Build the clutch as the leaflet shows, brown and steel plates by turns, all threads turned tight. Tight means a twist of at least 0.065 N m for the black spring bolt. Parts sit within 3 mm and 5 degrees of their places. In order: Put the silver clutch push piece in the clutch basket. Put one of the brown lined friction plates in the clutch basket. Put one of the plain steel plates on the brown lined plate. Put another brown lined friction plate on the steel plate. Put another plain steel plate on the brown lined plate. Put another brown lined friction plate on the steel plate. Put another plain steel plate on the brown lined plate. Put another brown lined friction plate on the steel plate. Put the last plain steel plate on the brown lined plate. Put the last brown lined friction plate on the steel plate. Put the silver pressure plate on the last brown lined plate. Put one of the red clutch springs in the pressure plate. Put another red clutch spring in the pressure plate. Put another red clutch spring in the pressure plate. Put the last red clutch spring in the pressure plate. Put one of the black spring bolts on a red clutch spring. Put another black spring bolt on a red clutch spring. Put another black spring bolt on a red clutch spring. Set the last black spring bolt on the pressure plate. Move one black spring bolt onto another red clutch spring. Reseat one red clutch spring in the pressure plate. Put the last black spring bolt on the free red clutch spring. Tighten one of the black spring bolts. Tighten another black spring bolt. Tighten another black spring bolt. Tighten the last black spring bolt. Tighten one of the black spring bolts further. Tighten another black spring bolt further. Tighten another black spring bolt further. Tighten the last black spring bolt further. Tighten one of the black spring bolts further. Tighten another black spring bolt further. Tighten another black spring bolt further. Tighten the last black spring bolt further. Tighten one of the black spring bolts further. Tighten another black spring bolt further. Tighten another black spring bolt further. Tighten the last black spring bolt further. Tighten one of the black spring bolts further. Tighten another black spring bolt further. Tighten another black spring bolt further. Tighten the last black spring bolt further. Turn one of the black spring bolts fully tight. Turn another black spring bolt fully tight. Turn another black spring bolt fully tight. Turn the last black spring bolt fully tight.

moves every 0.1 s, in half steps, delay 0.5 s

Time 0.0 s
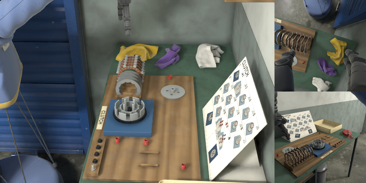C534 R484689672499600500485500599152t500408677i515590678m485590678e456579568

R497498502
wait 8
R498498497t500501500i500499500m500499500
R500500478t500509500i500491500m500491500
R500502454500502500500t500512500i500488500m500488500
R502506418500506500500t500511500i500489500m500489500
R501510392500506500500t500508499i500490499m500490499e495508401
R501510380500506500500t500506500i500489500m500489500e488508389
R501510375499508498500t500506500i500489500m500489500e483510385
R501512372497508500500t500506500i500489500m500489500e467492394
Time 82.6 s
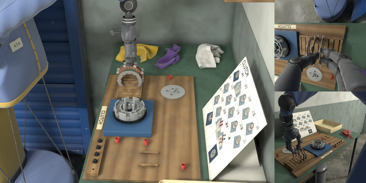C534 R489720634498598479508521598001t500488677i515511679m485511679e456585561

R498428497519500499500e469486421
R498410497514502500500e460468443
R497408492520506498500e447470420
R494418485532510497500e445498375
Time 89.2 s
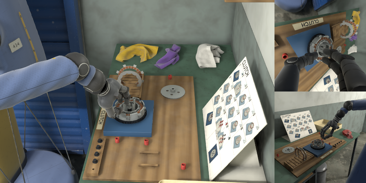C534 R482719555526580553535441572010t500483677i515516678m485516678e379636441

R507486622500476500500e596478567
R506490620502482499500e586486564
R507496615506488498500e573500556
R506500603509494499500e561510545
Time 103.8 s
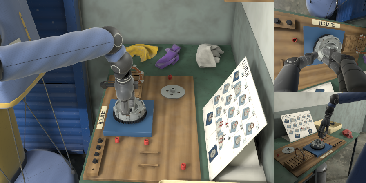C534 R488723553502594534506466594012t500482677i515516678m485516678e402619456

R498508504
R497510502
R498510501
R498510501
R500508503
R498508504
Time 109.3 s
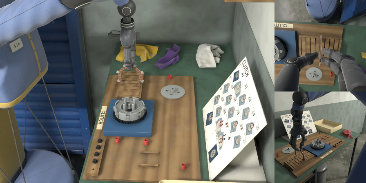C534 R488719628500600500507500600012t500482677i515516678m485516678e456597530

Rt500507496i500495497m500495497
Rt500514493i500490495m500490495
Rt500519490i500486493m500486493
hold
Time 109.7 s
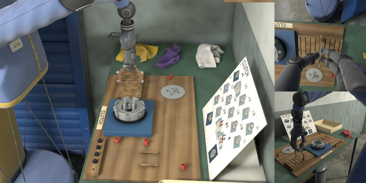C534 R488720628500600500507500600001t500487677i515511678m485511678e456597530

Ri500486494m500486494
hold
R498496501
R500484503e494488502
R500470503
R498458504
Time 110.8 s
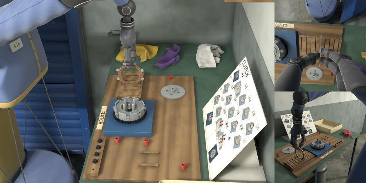C534 R488715628500600500508500600000t500489676i515509678m485509678e454593530

R491434470540514494500e439536350
R493460459540512494500e441560346
R491480452538510495500
R492484450537512494500
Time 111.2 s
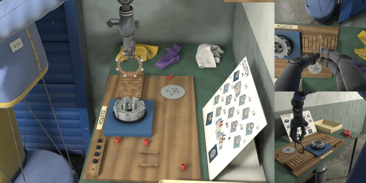C534 R488699627501600506509494599000t500490676i515509678m485509678e445585523

R490492444536512492500
R488502438533510492500
R488510430533510492500e405600374
R488512428533510492500e394602379
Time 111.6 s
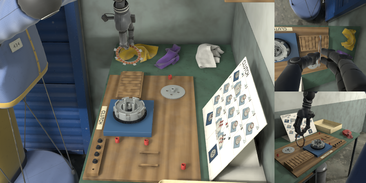C534 R487689619507594533517467593000t500490676i515509678m485509678e433595494

R488516428533510492500e387604391
R491520428531508493500
R490524426532508490500
R492530422534510489500
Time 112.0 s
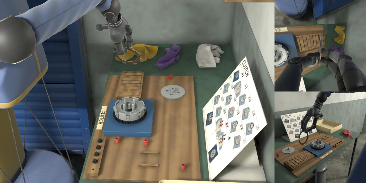C534 R485689607517583553521444580000t500490676i515509678m485509678e416613467

R493538417534512489500e360606432
R497546415535510488500e360598446
R500558412537510484500
R503568410537510484500
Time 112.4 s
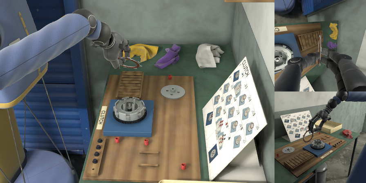C534 R483693592525568569522426564000t500490676i515509678m485509678e393634447

R502568416536508485500
R500560434530504487500
R500550454522502490500
R499538471516500491500
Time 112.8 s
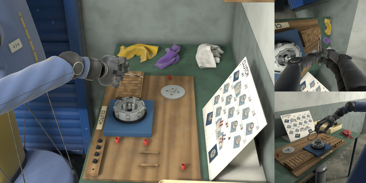C534 R483702574536546581518411542000t500490676i515509678m485509678e365654436

R497530485509500496500
R497526495e497504500
R498520501
R500516503
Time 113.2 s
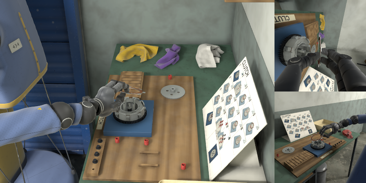C534 R483714559543524587511403522000t500490676i515509678m485509678e350667434

R500510503
hold
R498498501
hold
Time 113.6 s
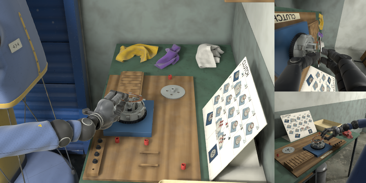C534 R483720557543519588509402517000t500490676i515509678m485509678e349669434

hold
R500498503
R500502503
R498506501502500499500
R498510501
R498508501t500512494i500489495m500489495
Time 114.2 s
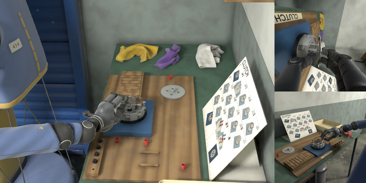C534 R483722557543520588509402517000t500490676i515509678m485509678e349669434

R498502501t500504498i500496498m500496498
R500494500t500499500i500501500m500501500
R500490500497500500500t500498500i500502500m500502500
R498488501494500502500t500497500i500503500m500503500
R497490500489500505500t500496500i500504500m500504500
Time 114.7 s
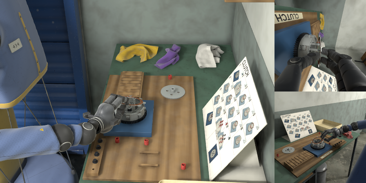C534 R483724557544519588509402517000t500490676i515509678m485509678e350670434

R496492498484500509500
R495494496475500513500
R494494495465500517500
R495496493459500519500
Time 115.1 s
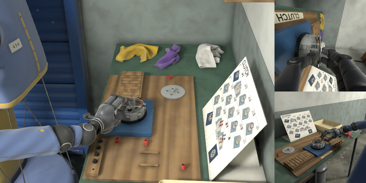C534 R483723556543520588509402518002t500487676i515511678m485511678e349670434

R497500495456500521500
R497504500458500520500t500501500i500501500m500501500e560446509
R500502503459498519500t500499500
R500494507464498518500i500501500m500501500
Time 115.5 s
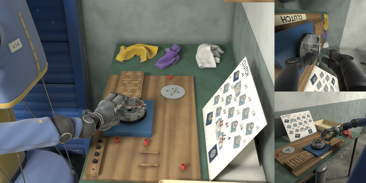C534 R482723555542534584516406531009t500484676i515515678m485515678e350665434

R501490509467500516500i500501500m500501500
R502472510472500512500
R506460515475500513500t500495500i500505500m500505500
R520454532475498513500t500493500i500507500m500507500
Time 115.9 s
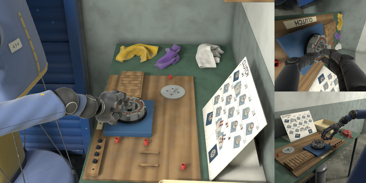C534 R482724553535562570527421555009t500484676i515515678m485515678e361655435

R534454552472498512500
R545458564470496513500
R548468569472496512500
R552474571476494512500e626432590
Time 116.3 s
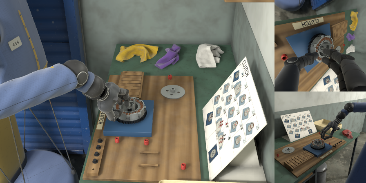C534 R482722554528578556534438570011t500482676i515516678m485516678e375645439

R552480571478496510500e616436597
R554484574477496509500e614442604
R559488578479496508500e614448611
R560498580479494508500e608456617
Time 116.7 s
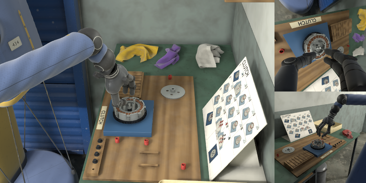C534 R489713563519589540538455581024t500476676i515523678m485523678e402630452

R564506582480494507500e603466623
R567514585482496505500e599478628
R571524587482496505500e595490633
R575534589483496504500e592502638
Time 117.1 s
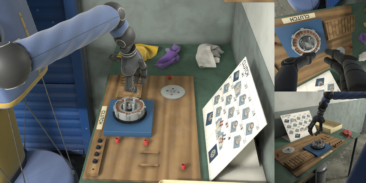C534 R501710577511596526537472588025t500476676i515523678m485523678e427617473

R576544591485496503500e583510640
R572546586487496502500e571512636
R560546575488496501500e552496630
R547546557493498500500e532484609
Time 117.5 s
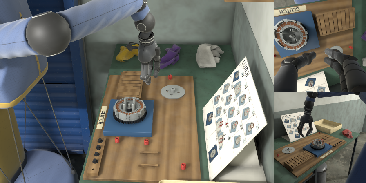C534 R515713593505599513536486592025t500476676i515523678m485523678e448611500

R528550534496500498500e522498570
R513552515499500498500
R502548503
R500532500
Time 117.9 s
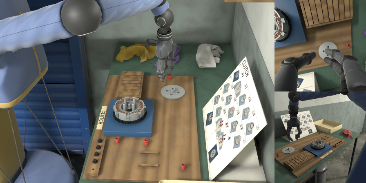C534 R530722611500600503533497594025t500476676i515523678m485523678e463612529

R498516501
R498506504
hold
R498498501
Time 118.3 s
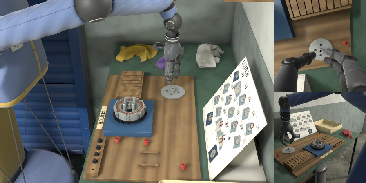C534 R536733617499600500532500595025t500476676i515523678m485523678e467613539

hold
hold
R501508502
R504520499
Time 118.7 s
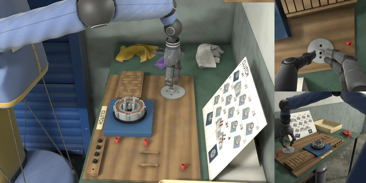C534 R536737617500600500532500595025t500476676i515523678m485523678e467615538

R504526499
R503524500
R500520503
R498516501t500503501i500496500m500496500
